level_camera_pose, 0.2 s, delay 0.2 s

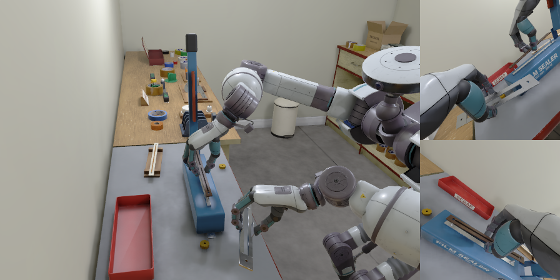R -10 583 958, -3 100 6, -98 -2 -20, 13, tips 21 41 153, 33 75 155, 9 75 154. L 119 602 713, -42 91 4, 90 42 -8, 31, tips 21 -31 153, 34 -82 154, 9 -82 154. Base. Camera 708, 1 45 89, 100 -3 0
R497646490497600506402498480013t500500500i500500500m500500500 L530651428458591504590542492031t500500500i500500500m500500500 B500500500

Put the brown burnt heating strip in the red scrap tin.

R497644490501600500402501481001t501511497i499494498m501495498 L530651428458591504590542492016t502482496i499509498m499509497
